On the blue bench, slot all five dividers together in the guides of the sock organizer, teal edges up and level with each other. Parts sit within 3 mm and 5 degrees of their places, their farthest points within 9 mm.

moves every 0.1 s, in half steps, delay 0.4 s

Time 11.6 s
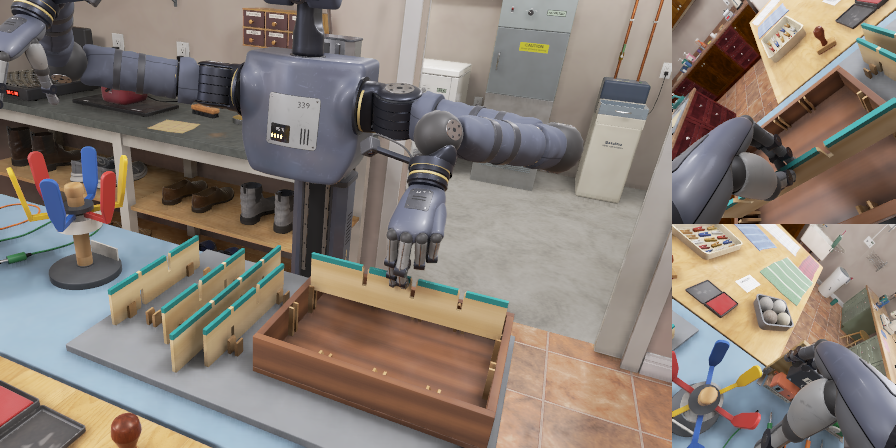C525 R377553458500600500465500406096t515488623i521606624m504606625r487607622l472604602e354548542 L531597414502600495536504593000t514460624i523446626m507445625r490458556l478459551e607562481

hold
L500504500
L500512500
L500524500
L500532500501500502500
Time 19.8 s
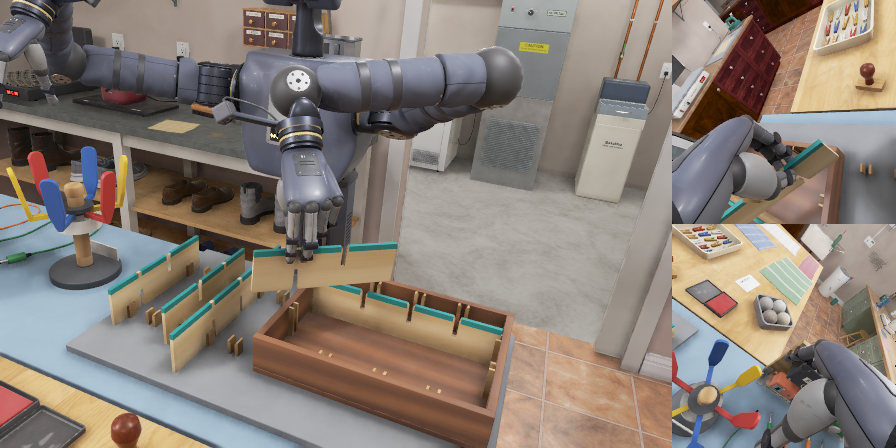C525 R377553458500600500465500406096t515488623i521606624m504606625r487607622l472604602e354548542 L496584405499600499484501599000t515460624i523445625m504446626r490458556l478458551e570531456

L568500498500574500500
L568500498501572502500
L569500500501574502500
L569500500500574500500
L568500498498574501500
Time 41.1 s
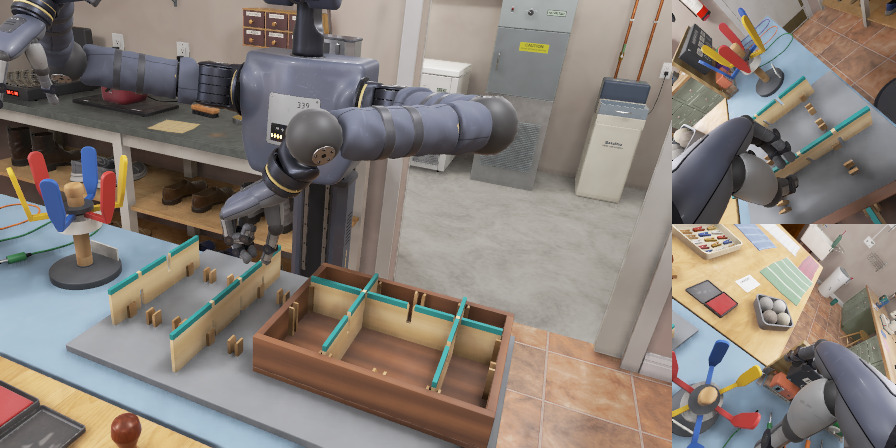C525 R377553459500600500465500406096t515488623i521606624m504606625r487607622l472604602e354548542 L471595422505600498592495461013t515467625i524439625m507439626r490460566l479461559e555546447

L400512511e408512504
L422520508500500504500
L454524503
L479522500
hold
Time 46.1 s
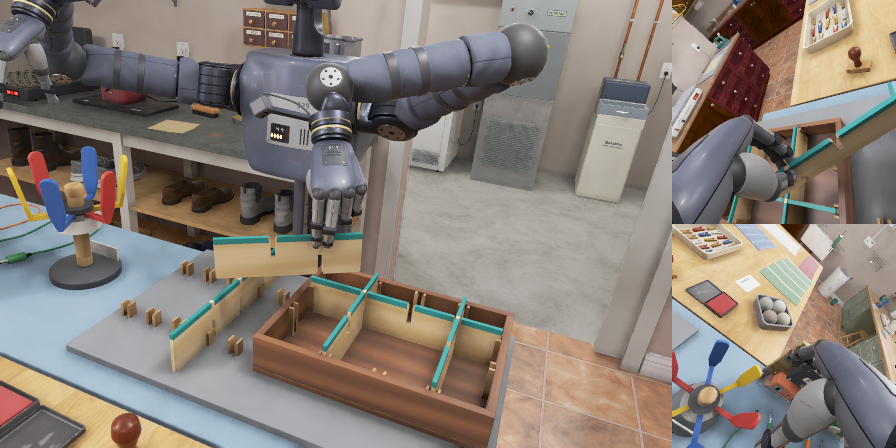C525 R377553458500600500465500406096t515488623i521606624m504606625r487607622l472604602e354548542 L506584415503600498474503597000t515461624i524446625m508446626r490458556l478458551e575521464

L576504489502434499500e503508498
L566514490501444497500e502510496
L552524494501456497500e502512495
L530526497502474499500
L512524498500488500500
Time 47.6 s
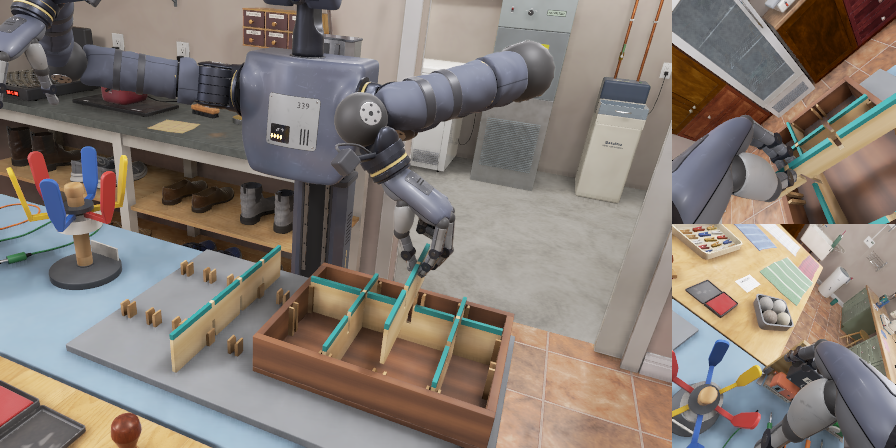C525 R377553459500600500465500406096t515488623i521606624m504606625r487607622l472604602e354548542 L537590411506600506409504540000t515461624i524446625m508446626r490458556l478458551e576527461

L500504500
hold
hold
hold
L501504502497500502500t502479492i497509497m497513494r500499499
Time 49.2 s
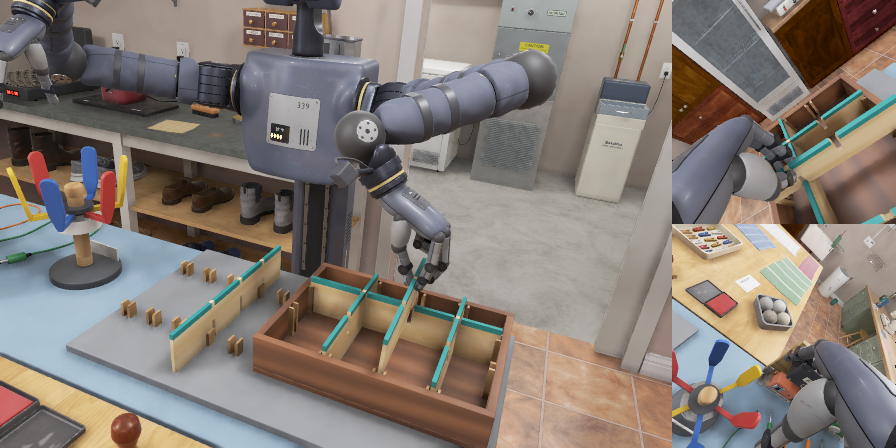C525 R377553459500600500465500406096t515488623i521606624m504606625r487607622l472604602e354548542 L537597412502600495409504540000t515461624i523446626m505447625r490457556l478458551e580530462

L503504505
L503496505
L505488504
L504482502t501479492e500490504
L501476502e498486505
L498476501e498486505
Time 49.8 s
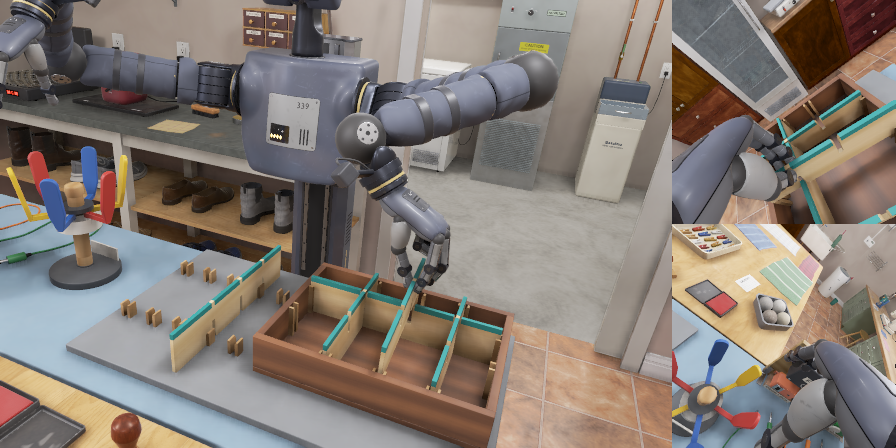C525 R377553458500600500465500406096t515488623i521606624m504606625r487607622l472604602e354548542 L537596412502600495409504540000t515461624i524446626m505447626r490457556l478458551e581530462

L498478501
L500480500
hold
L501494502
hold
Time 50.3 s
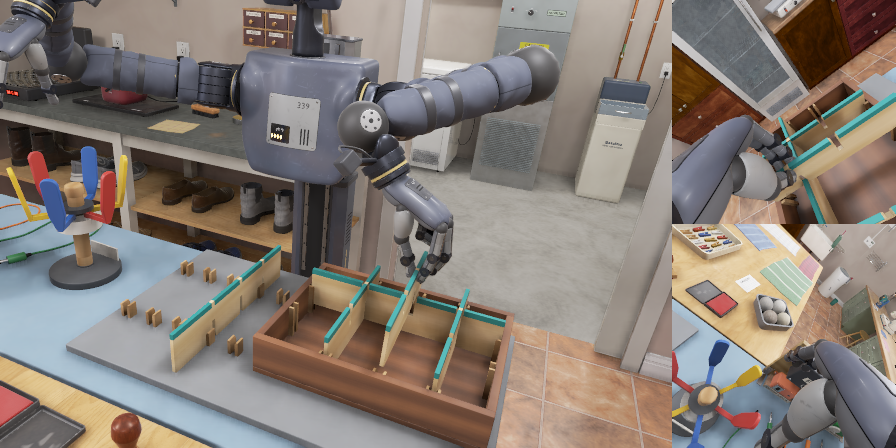C525 R377553458500600500465500406096t515488623i521606624m504606625r487607622l472604602e354548542 L537591412503600495409504540000t515461625i523446626m505446626r490457556l478458551e581528464

hold
L497500495509502492500
L494502490516506484500
L494506490514504488500t501480491
L497506495508502493500
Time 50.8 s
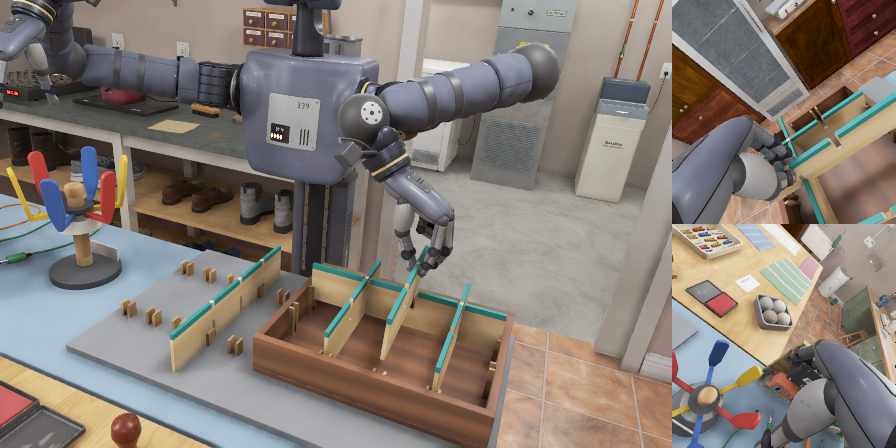C525 R377553458500600500465500406096t515488623i521606624m504606625r487607622l472604602e354548542 L537590412502600495409504540000t515461625i523446626m505446626r490457556l478458551e581527464

L500506500
L500506500502500499500
hold
hold
L500500500
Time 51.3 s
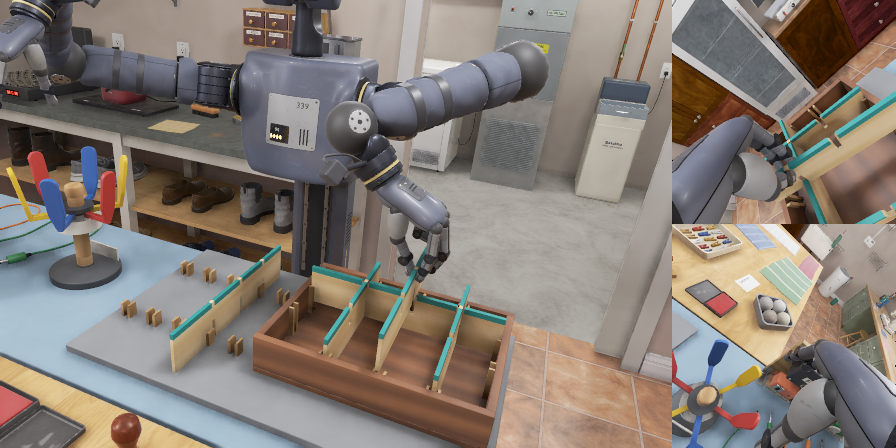C525 R377553458500600500465500406096t515488623i521606624m504606625r487607622l472604602e354548542 L536592411511599504410508543000t514461624i523446626m505446626r490457556l478458551e575527460

hold
L500498500
L500492500
L500488500
L500490500502498496500
L499496503504498491500t500480493
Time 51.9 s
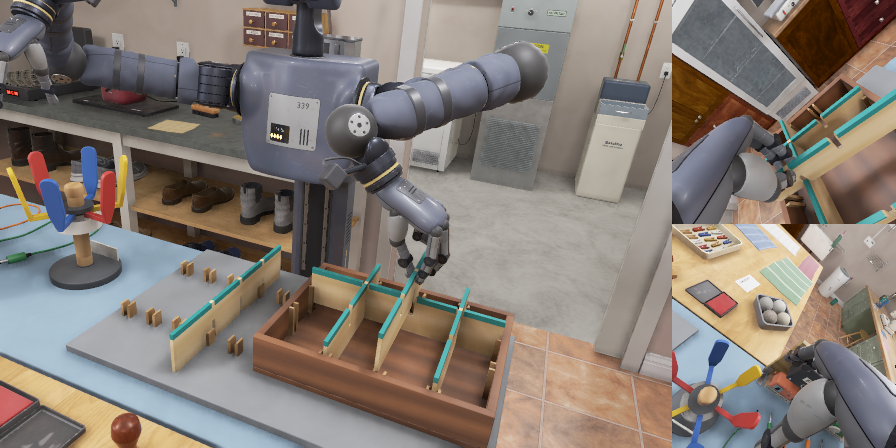C525 R377553458500600500465500406096t515488623i521606624m504606625r487607622l472604602e354548542 L536592411511599505410508543000t514461624i523446626m505446626r490457556l478458551e575527460

L498502501
L500506500502500496500
L502510499503500498500
L502510499503500498500
hold
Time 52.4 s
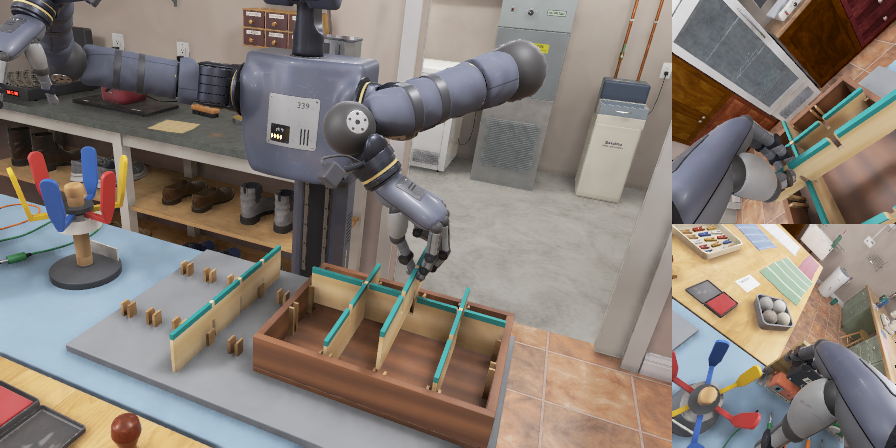C525 R377553458500600500465500406096t515488623i521606624m504606625r487607622l472604602e354548542 L536591410515599506410511542000t514461624i523446626m505446626r490457556l478458551e573526459

hold
hold
L499492498
L499484498
L498488501503496494500
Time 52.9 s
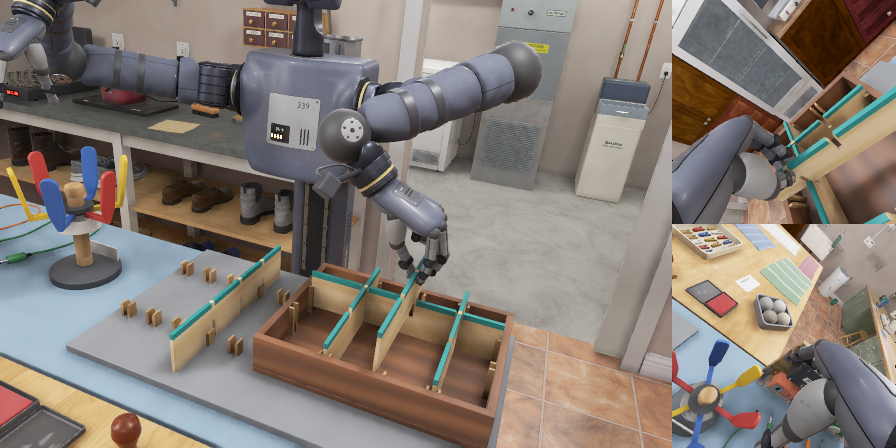C525 R377553459500600500465500406096t515488623i521606624m504606625r487607622l472604602e354548542 L536592411516598508410511543000t513461625i523446626m505446626r490457556l478458551e572527459

L498496501506494490500
L497504499505496493500
L499506498504498495500
L502508499503500498500
L500508500
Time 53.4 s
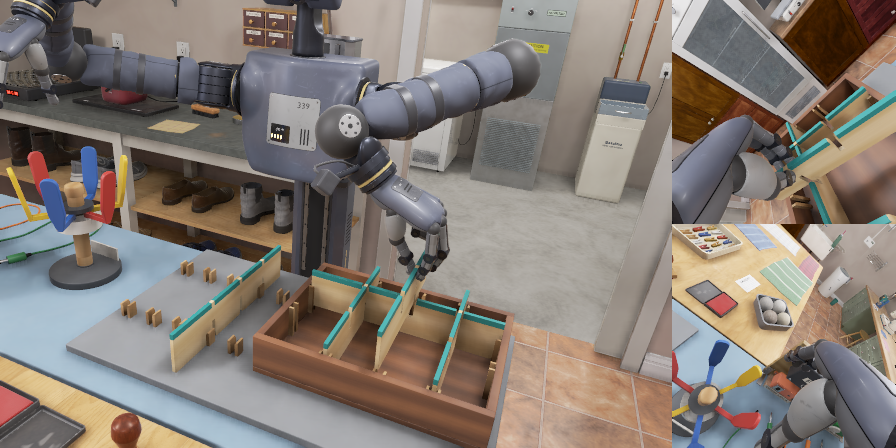C525 R377553458500600500465500406096t515488623i521606624m504606625r487607622l472604602e354548542 L536591410520597511410514541000t513461625i523446626m505446626r490457556l478458551e569526458

L500504500502500499500
hold
hold
hold
L503504505485500511500e523496512
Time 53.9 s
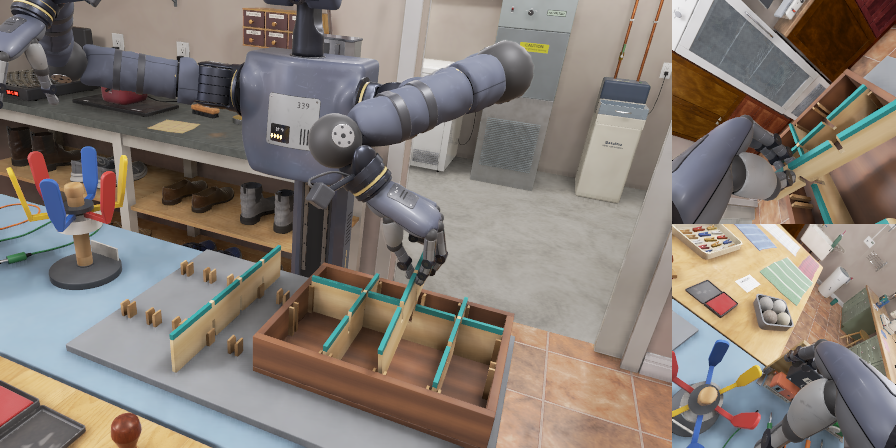C525 R377553458500600500465500406096t515488623i521606624m504606625r487607622l472604602e354548542 L536592410521597514410514540000t513461625i523446626m505446626r490457556l478458551e567527457

L505506509471500519500
L506508510473498518500
L506510506481498511500t502480492m500512493
L502512503488500507500
L499514503490500506500
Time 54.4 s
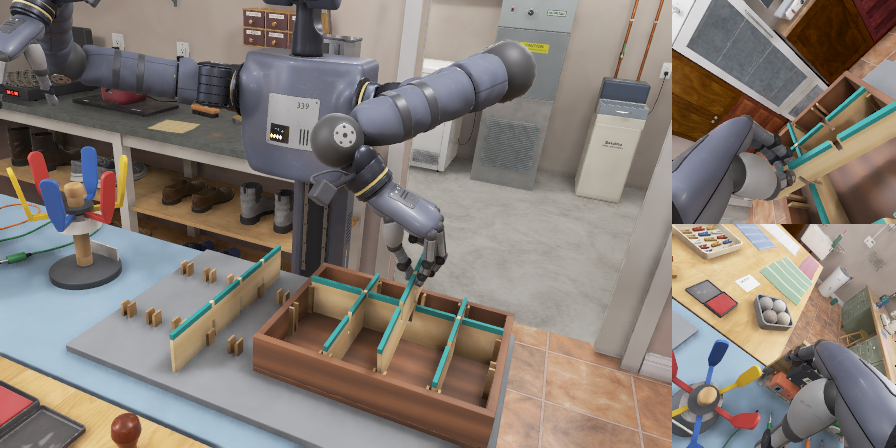C525 R377553459500600500465500406096t515488623i521606624m504606625r487607622l472604602e354548542 L536593411513599501409512539000t513461625i523446626m505446626r490457556l478458551e572527459

L501518506490500503500
L504520507
L503514505498500501500
hold
hold
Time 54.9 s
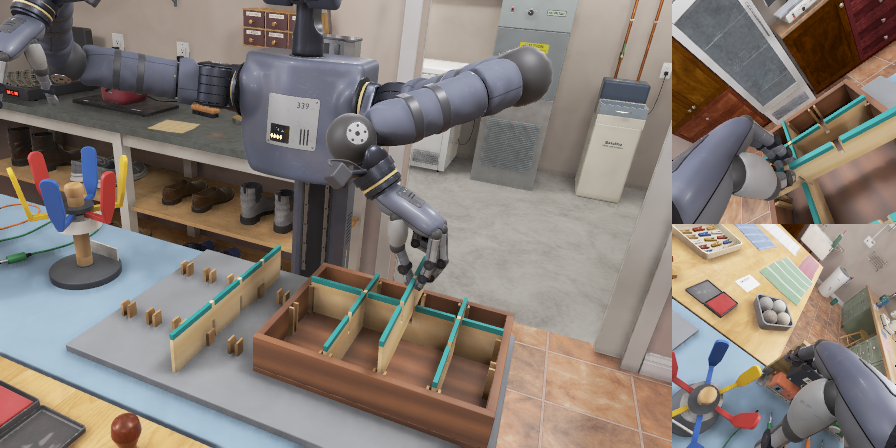C525 R377553459500600500465500406096t515488623i521606624m504606625r487607622l472604602e354548542 L537597412508599490408511537000t514461625i523446626m507446626r490457556l478458551e577529461

hold
L502504499
L502510499501500502500
L502518499502500503500
L502522499502500503500
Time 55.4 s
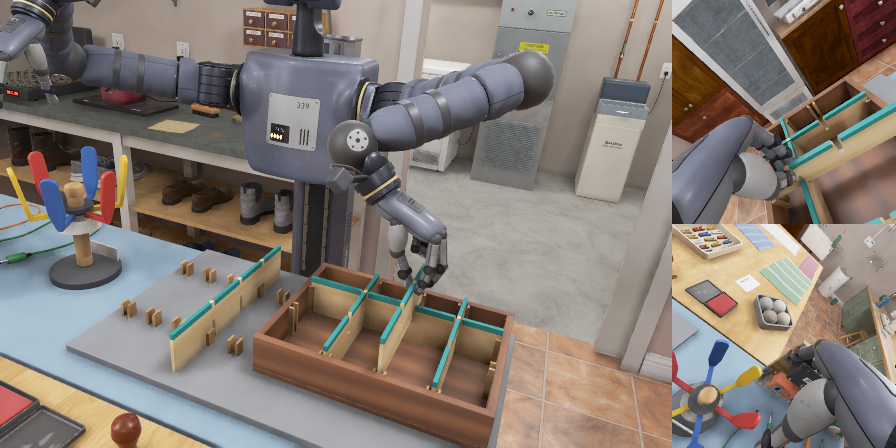C525 R377553459500600500465500406096t515488623i521606624m504606625r487607622l472604602e354548542 L537598412508599490408511537000t514461625i523446626m507446626r490457556l478458551e578530461

L502520499
L502516499501500502500t501485495i499508497m499509496
Lt500495498i500503499m500503498
Lt500501500i500499500m500499500
Lt500502500i500498500m500498500
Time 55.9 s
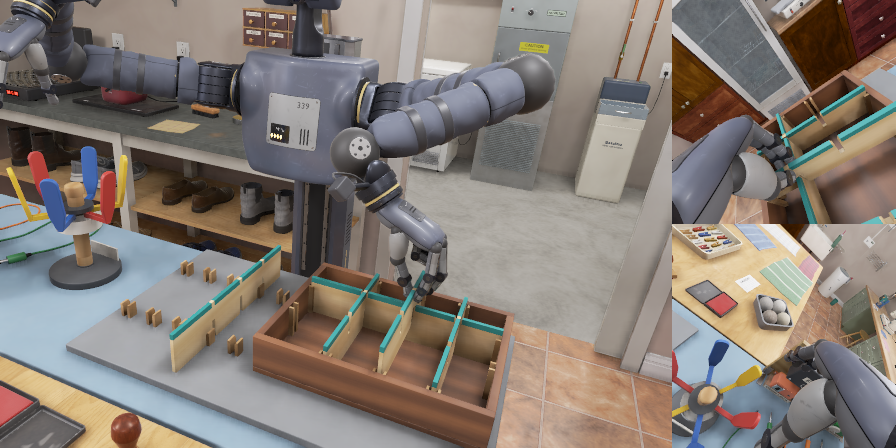C525 R377553458500600500465500406096t515488623i521606624m504606625r487607622l472604602e354548542 L537602412506599491408508537000t514461625i523446626m507446626r490457556l478458551e579532460

Lt500503500i500497500m500497500
Lt500504500i500496500m500496500
Lt500506500i499495500m500495500r500502504l500501504
Lr500501503l500501503
Lt501505500i500498500r500502507l501502506
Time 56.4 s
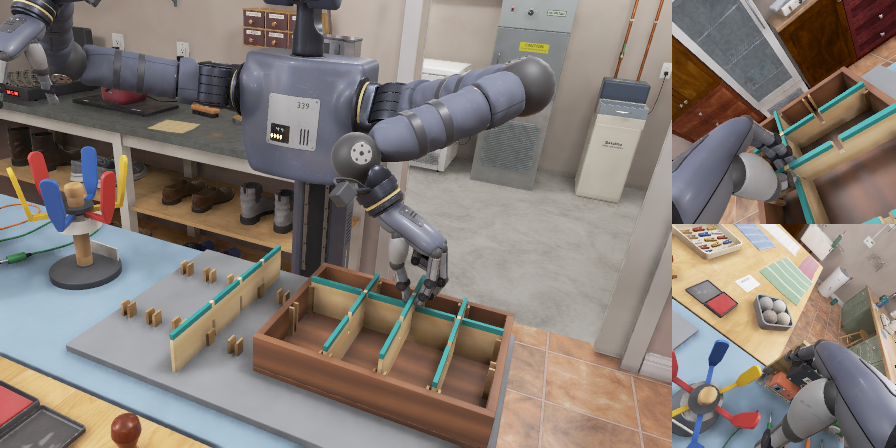C525 R377553459500600500465500406096t515488623i521606624m504606625r487607622l472604602e354548542 L537603412505600492407508537004t514463625i524444626m507443626r490457556l478458551e579532460

Lt501504500r500501504l500500503
L500498500m500500499l500500503
L500488500r500500502l500500502e498488504
L500478500501500502500t500499500
L497470499508500509500t500498500r500500502
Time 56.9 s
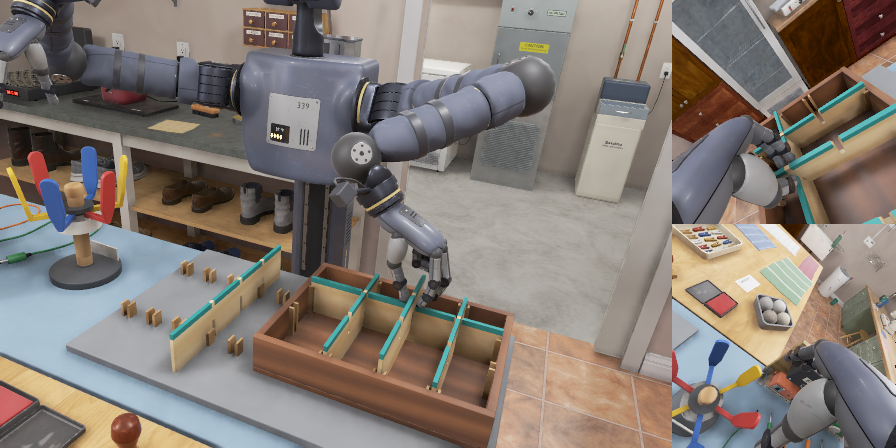C525 R377553459500600500465500406096t515488623i521606624m504606625r487607622l472604602e354548542 L537603412505600492407508537014t515468624i524439626m507439626r490459562l479460556e579532460

L496470500514502517500r500500502l500500501
L493482499516502521500t500498500
L489496501516502521500
L489512501511502515500r500500501
L496522500l501501501
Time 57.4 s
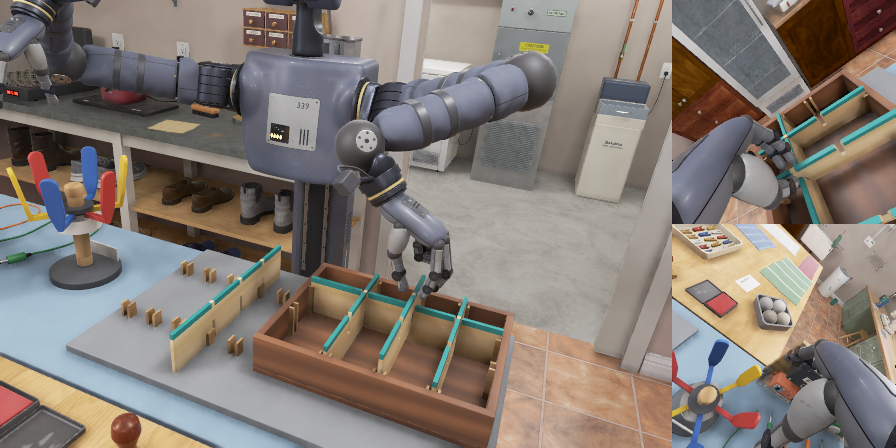C525 R377553459500600500465500406096t515488623i521606624m504606625r487607622l472604602e354548542 L536597412497600498408497538014t515468624i524439626m507439625r490460565l478460558e581530462

L498526501
L501526502
L501526502
L500526500
L499522498
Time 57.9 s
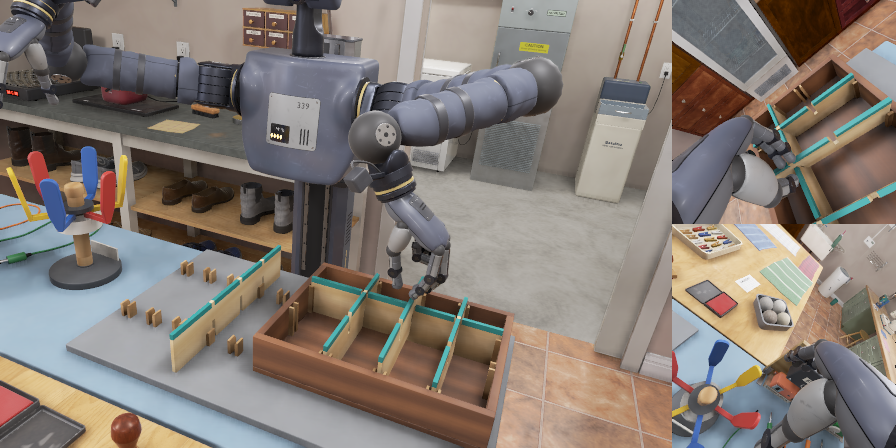C525 R377553459500600500465500406096t515488623i521606624m504606625r487607622l472604602e354548542 L534601413488599505409487538013t515467624i524440626m507439625r490460566l479461560e583533463

L498524501
hold
Li501496501m499499501
Li501495501
L498522501i501494502m500499502
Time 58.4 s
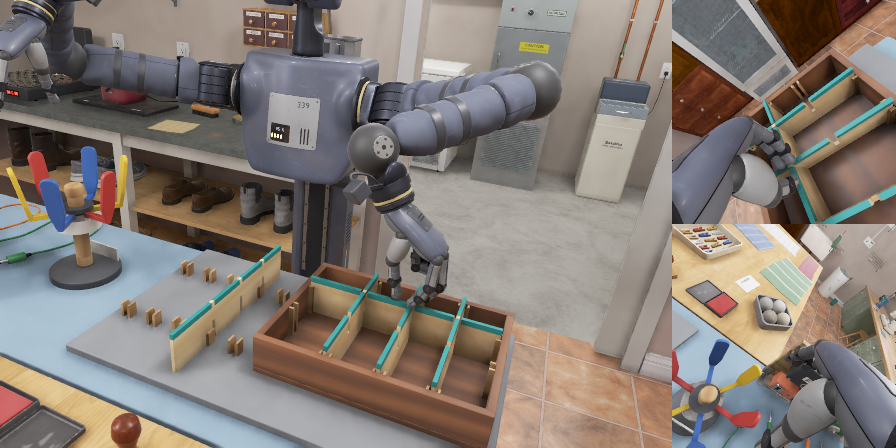C525 R377553459500600500465500406096t515488623i521606624m504606625r487607622l472604602e354548542 L535603413489599503408489538011t515467624i523442624m507440624r490460566l479461560e583534462

L498520501m500498502
L498510501i501493503
L496498500m500497503
L483476503503500501500i501493502
L463456507499500498500i501494502
L426456515498500497500i500501500m500501499
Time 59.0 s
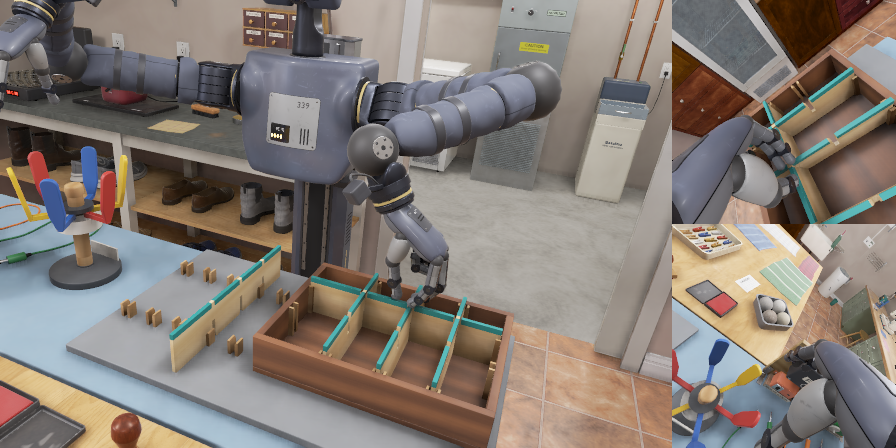C525 R377553459500600500465500406096t515488623i521606624m504606625r487607622l472604602e354548542 L534603413489599504408488539011t515467624i523441624m506440625r490460566l479461560e583535462

L395472523497500495500i500504499
L379488525499500494500e394472463
L376496524499500494500i500503499m500500499e384476467
L376500524497500495500e380484474
L377500526497500495500e378494480
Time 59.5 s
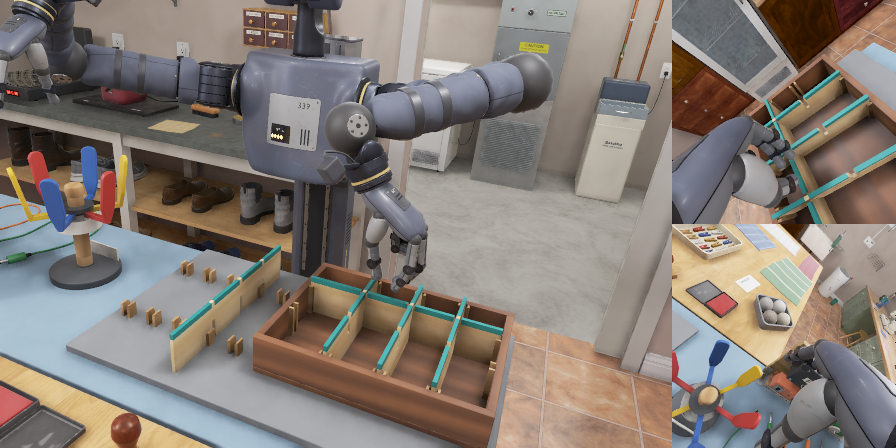C525 R377553459500600500465500406096t515488623i521606624m504606625r487607622l472604602e355548542 L520596416491600503408491539014t515467624i524436626m506439626r490460566l479461560e572529457

L377500526497500495500e377500489
L381504526498500497500e375494502
L399512521498500497500e390492512
L424520516498502497500e414504510
L455524510e449514504
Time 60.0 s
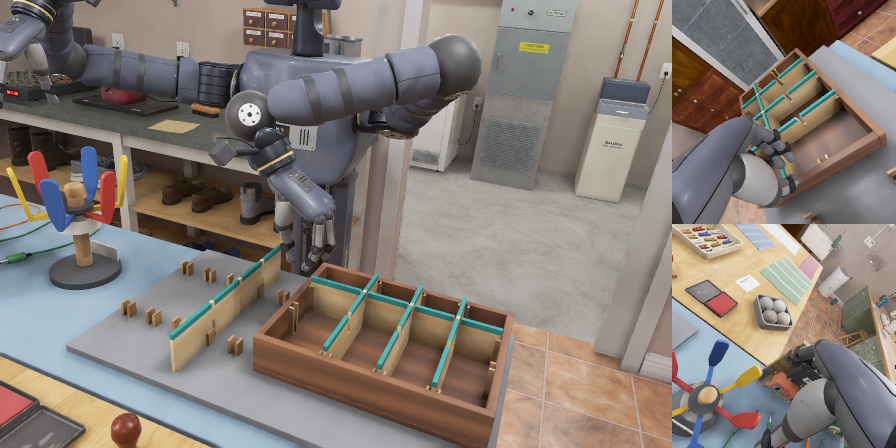C525 R377553458500600500465500406096t515488623i521606624m504606625r487607622l472604602e354548542 L487595422497600501408497539013t515467624i524439625m506439625r490460566l479461560e539526451

L481522504e477512499
L497512499
hold
L501500502
hold
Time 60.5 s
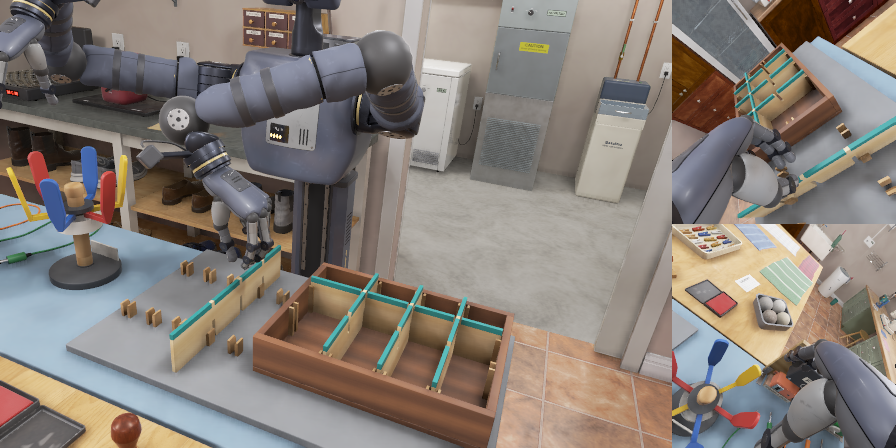C525 R377553458500600500465500406096t515488623i521606624m504606625r487607622l472604602e354548542 L470600426500600500408500539013t515467624i524439625m506439625r490460566l479461560e520527453

L500502500
L502510499
L502520499
L500528500
L500532500
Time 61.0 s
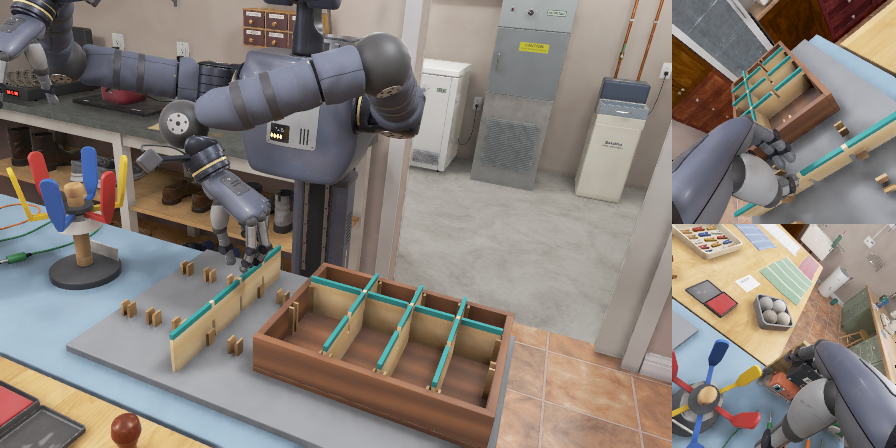C525 R377553459500600500465500406096t515488623i521606624m504606625r487607622l472604602e354548542 L470601426500600500408500539013t515467624i524439625m506439625r490460566l479461560e520527453

L500532500
L500524500500498500500t500497500i500505500m500504500
L500516500t500496500m500505500
Lt500496500i500506500
L500502500t500496500i500506500m500505500
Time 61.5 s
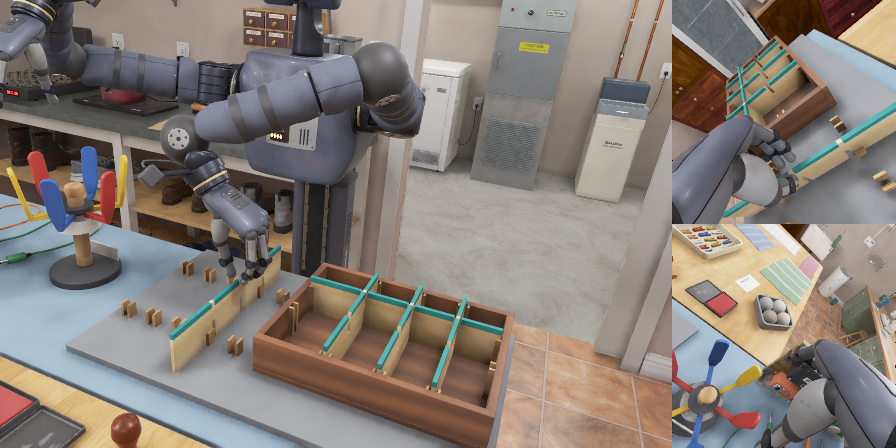C525 R377553458500600500465500406096t515488623i521606624m504606625r487607622l472604602e354548542 L470608426500600500408500539013t515467624i524439625m506439625r490460566l479461560e519531452

L500500500t500496500i499506500m500505500
Lt500501500i499501499m500505500
Lt500495498i499504498m500501499
L501500502t501486495i498507497m500504497r500500498l500499498
L501490502t502478491i498510496m500507495r500500497l501500497
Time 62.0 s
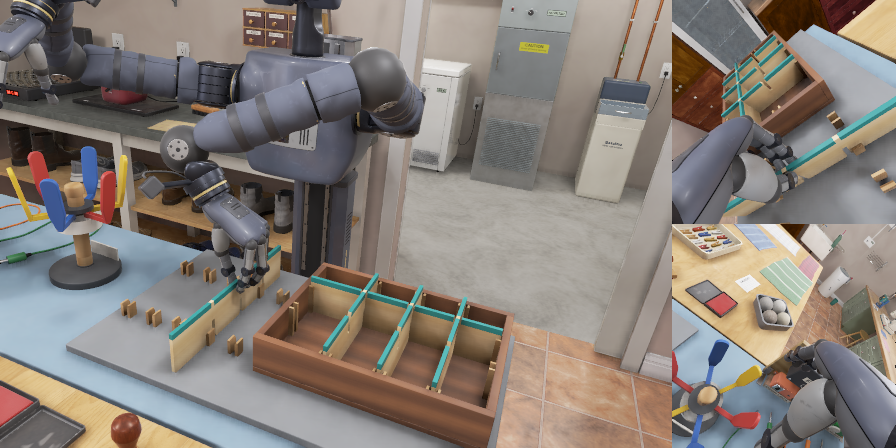C525 R377553459500600500465500406096t515488623i521606624m504606625r487607622l472604602e354548542 L470610426500600500408500538002t515464625i524446627m506446626r490460566l479461560e518532451

L500472500t502478491i497511495m499509495
L500444500i497512495r500500497l501500497
L502422499500502500500r500500497e509458516
L505408497500504500500l500500498e516448521
L513406495500510500500r500500497l500500498
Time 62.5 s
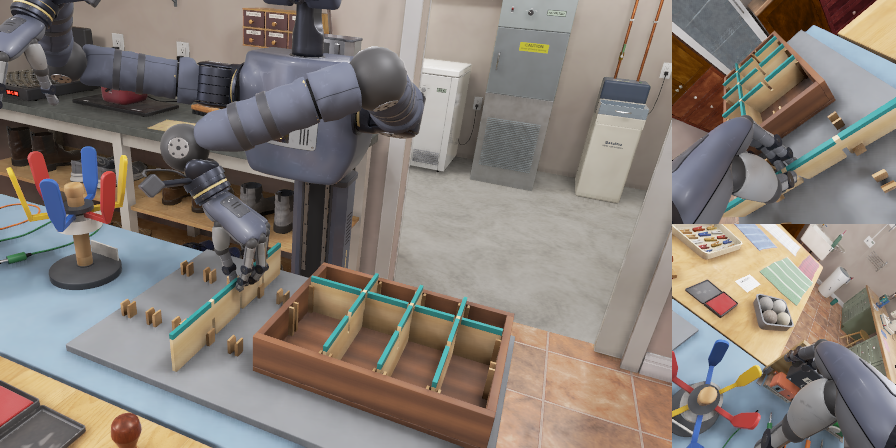C525 R377553458500600500465500406096t515488623i521606624m504606625r487607622l472604602e354548542 L470607426500600500408500539000t515462624i524447626m507447625r490460564l479461557e519531452

L537428484499528498500
L563458469499546498500r499500497l500499498
L579482462502558499500
L585494459499562498500e620492505
L585500459499562498500r500499499l500499499e624502512
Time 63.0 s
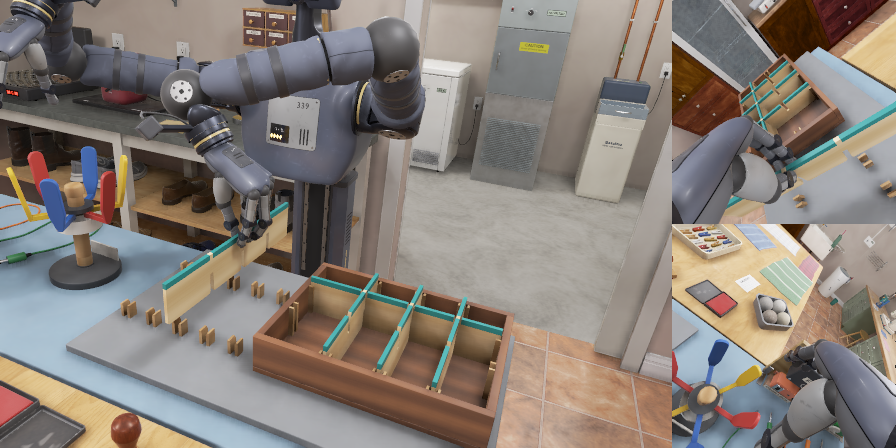C525 R377553459500600500465500406096t515488623i521606624m504606625r487607622l472604602e354548542 L475585423500600500415501552000t515462624i524447626m505446625r491460559l479461554e526520455

L585500459499564498500e628514519
L585498459499564498500e632526526
L585498459499564498500r500499499l500499499e629536533
L585500459499564498500e623548538
L585500459497564499500e615556545
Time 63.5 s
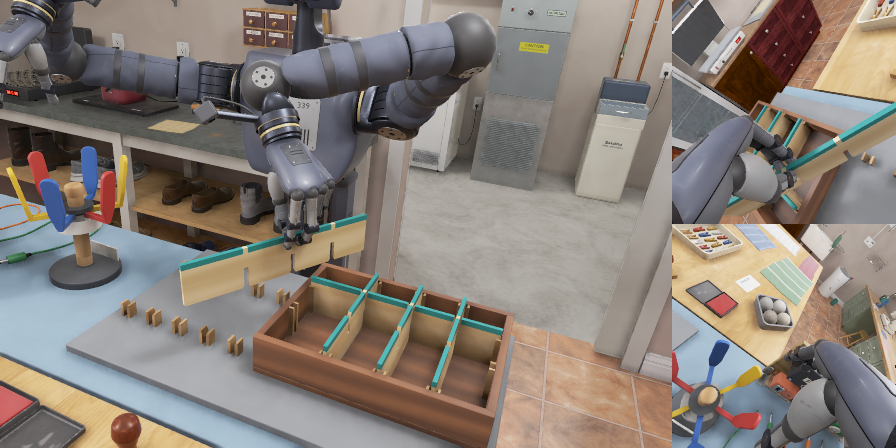C525 R377553458500600500465500406096t515488623i521606624m504606625r487607622l472604602e354548542 L495584413501600500451501587000t515462624i524447626m505446625r490459557l478459552e558519458

L584500462497564499500r500499499e605570546
L582504463497560499500e586574543
L573514466497552499500
L558524472497542499500
L532530484499526498500
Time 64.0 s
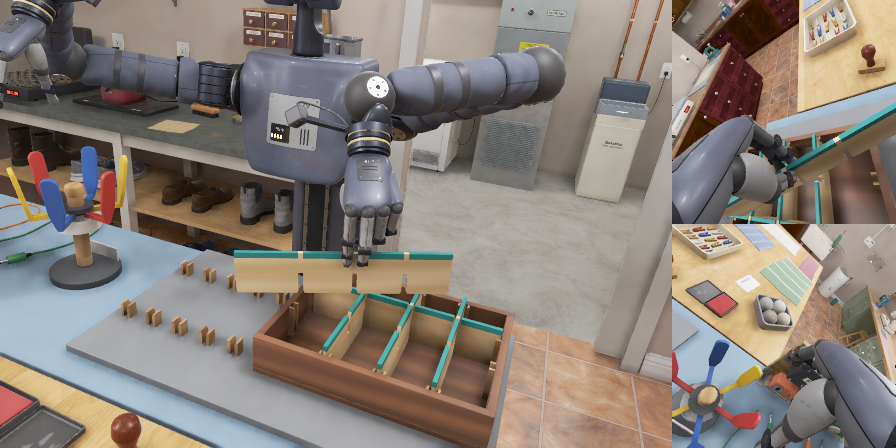C525 R377553459500600500465500406096t515488623i521606624m504606625r487607622l472604602e354548542 L519584401501600497513503599000t515462624i524447626m505446625r490458556l478458551e589532468

L512526493499512498500
L502516499
L501504502500500500500
hold
hold
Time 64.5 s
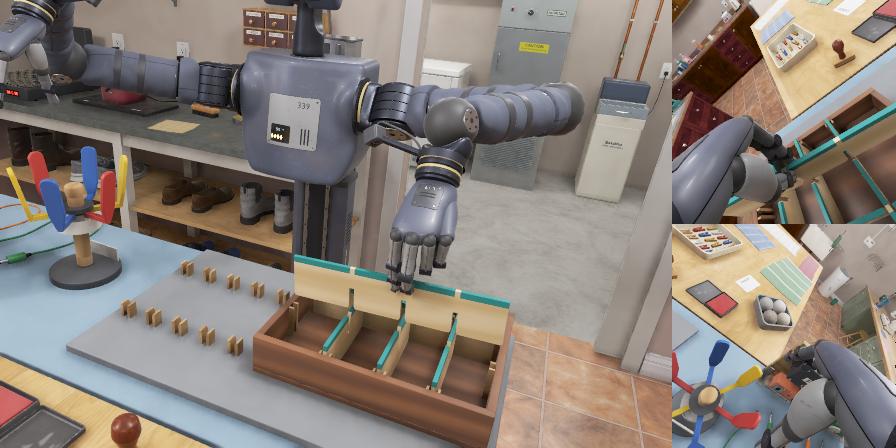C525 R377553458500600500465500406096t515488623i521606624m504606625r487607622l472604602e354548542 L530590396501600496539504592000t515462624i524447626m505446625r490458556l478458551e599543474

L499502498500496504500
L497504499502494508500
L497506499
L500506500501498502500
L500508500
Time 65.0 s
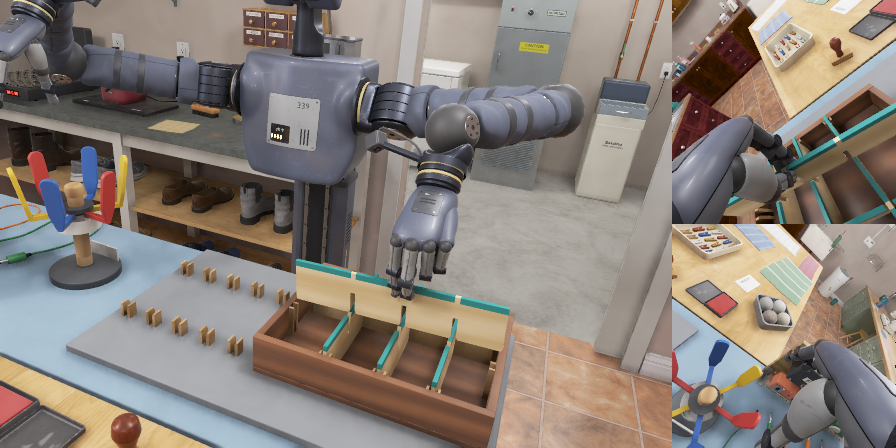C525 R377553458500600500465500406096t515488623i521606624m504606625r487607622l472604602e354548542 L530591396499600496537504593000t515462624i524447626m505446625r490458556l478458551e600544474

L500510500
L500514500
L500514500
L501510502
hold
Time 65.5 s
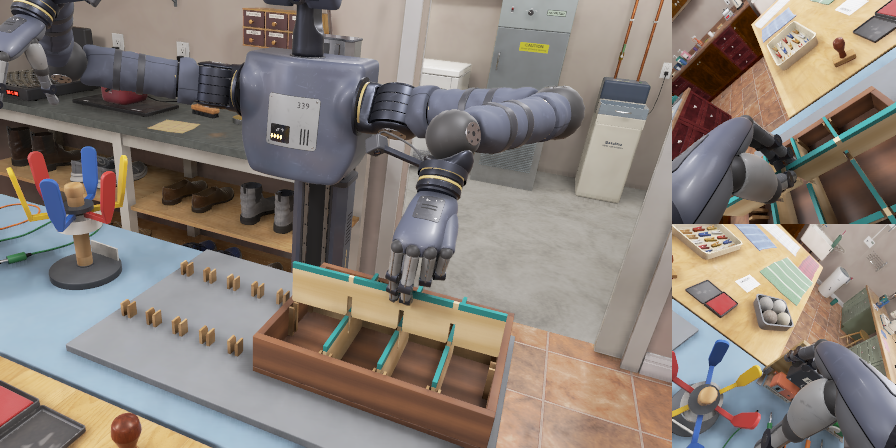C525 R377553458500600500465500406096t515488623i521606624m504606625r487607622l472604602e354548542 L529593396497600497536504593000t515462624i524447626m505446625r490458556l478458551e600545474

L500502500
hold
hold
L500498500
L500496500
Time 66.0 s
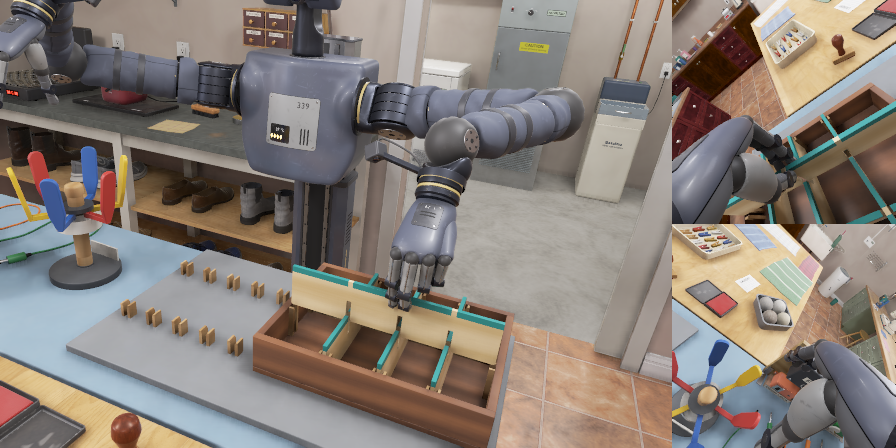C525 R377553459500600500465500406096t515488623i521606624m504606625r487607622l472604602e354548542 L529595396497600497536504593000t515462624i524447626m505446625r490458556l478458551e600545474

L500502500
L500512500
L500516500
L500516500502500499500
L502510499
hold
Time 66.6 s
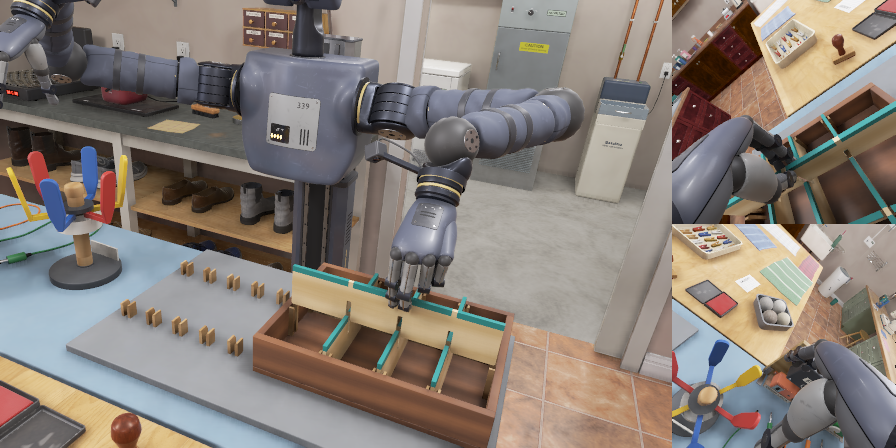C525 R377553459500600500465500406096t515488623i521606624m504606625r487607622l472604602e354548542 L529595396497600497536504593000t515462624i524447626m505446625r490458556l478458551e600545474

hold
hold
L500506500
L501512502498500501500
L499520503
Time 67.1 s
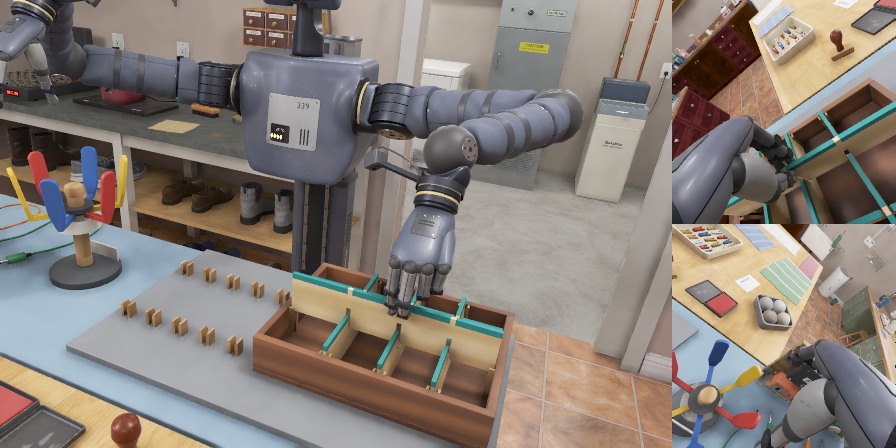C525 R377553458500600500465500406096t515488623i521606624m504606625r487607622l472604602e354548542 L530597396497600498536503593000t515462624i524447626m505446625r490458556l478458551e600546473

L501524502498500501500
L500522500497500499500
L500516500t502485495i498509497m500506497r500499500
Lt501495498i499503499m500502499
Lt500501500i500499500m500499500r500501500
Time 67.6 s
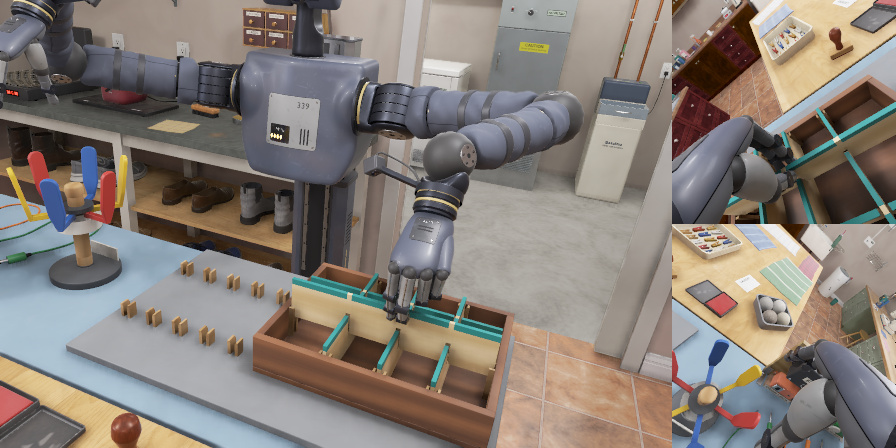C525 R377553459500600500465500406096t515488623i521606624m504606625r487607622l472604602e354548542 L529601396497600497536504593000t515462624i524447626m505446625r490458556l478458551e600547473

Lt500502500i500498500m500498500r500501500
Lt500503500i500497500m500497500
Lt500504500i500496500m500496500
hold
Lt500501500i500495500m500497500r500500503l501502502
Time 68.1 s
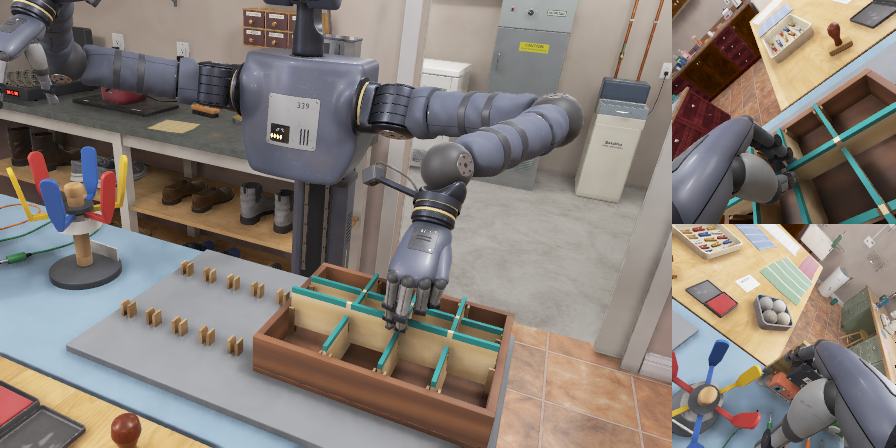C525 R377553458500600500465500406096t515488623i521606624m504606625r487607622l472604602e354548542 L530603396497600496536505593004t515464624i524445626m506444625r490458556l478458551e600548473

Lr500501504l500501503
Lr500501507l501502506
L500498500m501499500
L500488500r500501504l500501502e498488501
L500478500502500499500r500500502l500500502
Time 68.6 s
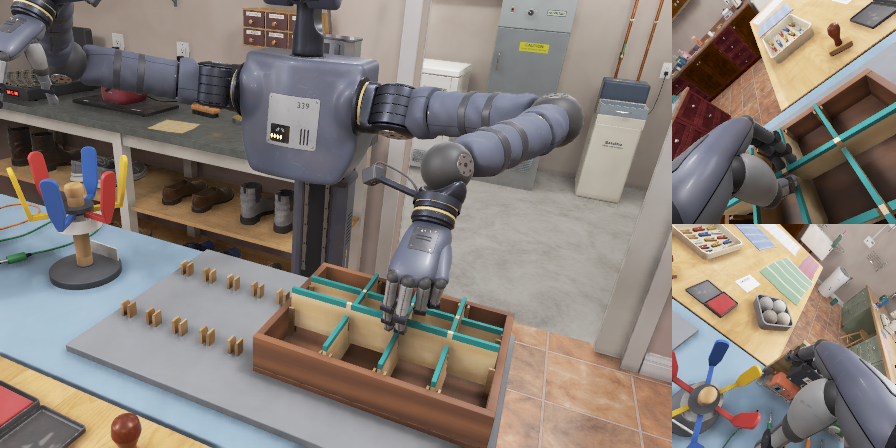C525 R377553458500600500465500406096t515488623i521606624m504606625r487607622l472604602e354548542 L529603396497600496536505593012t515467624i524440626m506440625r490459559l478460553e600548473

L501472502509502495500r500500502
L502472503517504493500
L504480507520504491500l500500502
L504496511520504491500
L503510510
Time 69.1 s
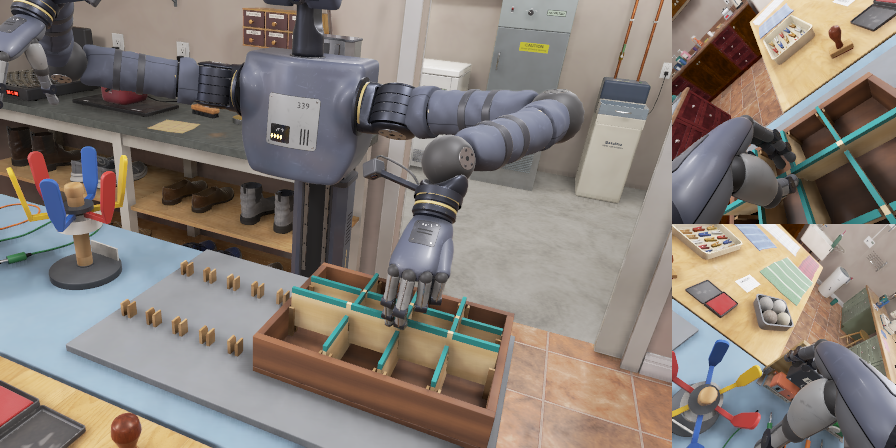C525 R377553459500600500465500406096t515488623i521606624m504606625r487607622l472604602e354548542 L530599396499600500537500593013t515467624i524439626m507439625r490460565l479461558e599545473

L503522505
L504526502502500499500
L501526502
L500526500i499501499
L500526500
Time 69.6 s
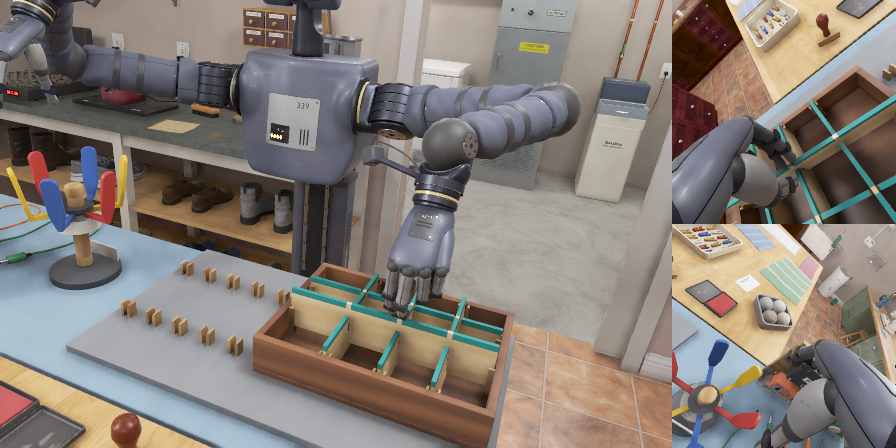C525 R377553459500600500465500406096t515488623i521606624m504606625r487607622l472604602e354548542 L531600398504599511539489592013t515467624i524439626m507439625r490460566l478461560e597543471

L501522502
L504522502
L504522502m500497502
L504522502i500499501
Lm500496503
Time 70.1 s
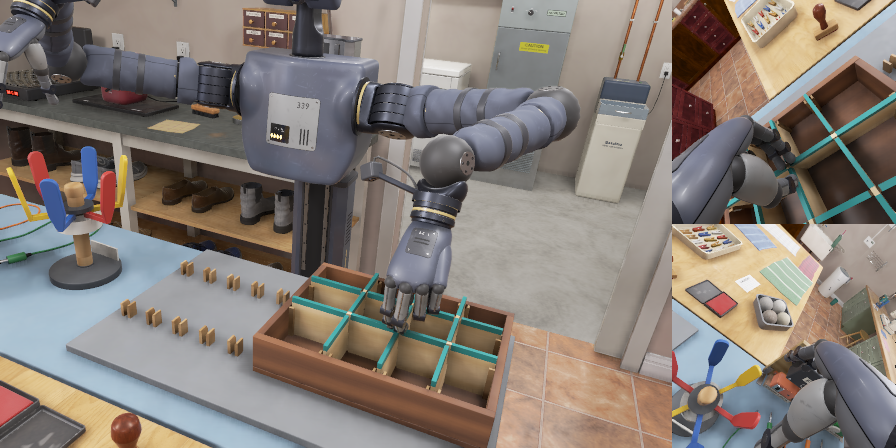C525 R377553459500600500465500406096t515488623i521606624m504606625r487607622l472604602e354548542 L530604398504599510539489592011t515467624i523440624m506441624r490460566l478461560e596545470

Li501497501m500495503
L505520504i501497502m500494504
L505512504i501496502m501493504
L505500504m501493504
L504478502m501493503
L504450502t500504500i501494500m500490502e501482506
L504424511t500513500i500488499m500487499e505476513
